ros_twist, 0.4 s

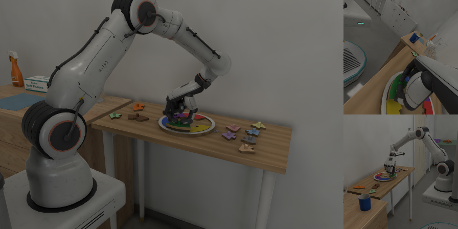R 608 -27 39, 1 2 -100, -25 97 1, 0, tips 25 50 154, 26 79 156, 10 64 89, -14 61 80, -31 60 72. Base. Camera -297 -545 469, 80 49 -35, 53 -85 2

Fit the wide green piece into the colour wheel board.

twist: {linear: {x: 0.000, y: -0.001, z: -0.007}, angular: {x: 0.00, y: 0.01, z: 0.00}}
gripper: {position: 0.001}
thumb: {thumb_x: 0.000, thumb_y: 0.000, thumb_z: 0.000}
index: {index_x: 0.000, index_y: 0.000, index_z: 0.000}
middle: {middle_x: 0.000, middle_y: 0.000, middle_z: 0.000}
ring: {ring_x: 0.000, ring_y: 0.000, ring_z: 0.000}
little: {little_x: 0.000, little_y: 0.000, little_z: 0.000}
cmd_vel: {linear: {x: 0.000, y: 0.000}, angular: {z: 0.000}}
